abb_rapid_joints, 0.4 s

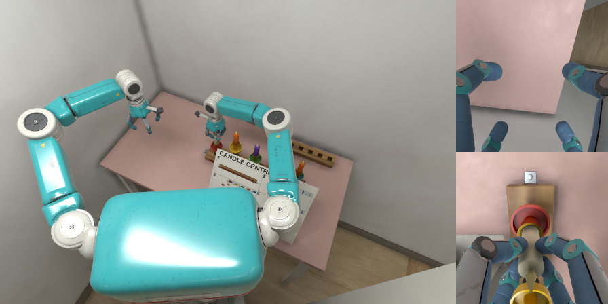R joints 88 30 -91 68 99 -74 129, 539 -107 176, 0 1 -100, 26 -97 -1, 15, tips 0 -15 123, 13 0 123, 0 14 123, -16 0 123. L joints 101 49 -86 86 -72 86 -101, 503 170 334, 1 0 -100, -92 -39 -1, 78, tips 0 45 123, 45 0 123, 0 -45 123, -45 0 123. Torso joints 546. Base. Camera -198 -112 1177, 54 -4 -84, -7 -100 0
T_ROB_R: MoveAbsJ [88.3,29.9,-90.6,68.4,98.9,-73.8,129.3], vmax, fine, tool0;
T_ROB_R: g_MoveTo 15.5;
T_ROB_R: Set_thumb [0.0,-14.8,122.8];
T_ROB_R: Set_index [13.3,0.0,122.9];
T_ROB_R: Set_middle [0.0,14.1,123.5];
T_ROB_R: Set_ring [-15.8,0.0,123.1];
T_ROB_L: MoveAbsJ [100.7,49.1,-85.6,86.2,-72.5,85.6,-101.1], vmax, fine, tool0;
T_ROB_L: g_MoveTo 77.6;
T_ROB_L: Set_thumb [0.0,45.5,122.9];
T_ROB_L: Set_index [45.0,0.0,122.8];
T_ROB_L: Set_middle [0.0,-45.5,123.0];
T_ROB_L: Set_ring [-45.1,0.0,122.9];
Set_torso [546.3];
Set_base [0.0,0.0,0.0];

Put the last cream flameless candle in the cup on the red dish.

T_ROB_R: MoveAbsJ [88.0,29.9,-90.7,68.6,98.6,-73.4,129.6], vmax, fine, tool0;
T_ROB_R: g_MoveTo 22.1;
T_ROB_R: Set_thumb [0.0,-18.6,123.1];
T_ROB_R: Set_index [17.4,0.0,122.9];
T_ROB_R: Set_middle [0.0,18.1,123.4];
T_ROB_R: Set_ring [-19.5,0.0,123.0];
T_ROB_L: MoveAbsJ [100.7,49.1,-85.6,86.2,-72.4,85.6,-101.1], vmax, fine, tool0;
T_ROB_L: g_MoveTo 77.9;
T_ROB_L: Set_thumb [0.0,45.6,122.9];
T_ROB_L: Set_index [45.3,0.0,122.9];
T_ROB_L: Set_middle [0.0,-46.0,123.0];
T_ROB_L: Set_ring [-45.4,0.0,123.0];
Set_base [-0.1,0.0,0.0];
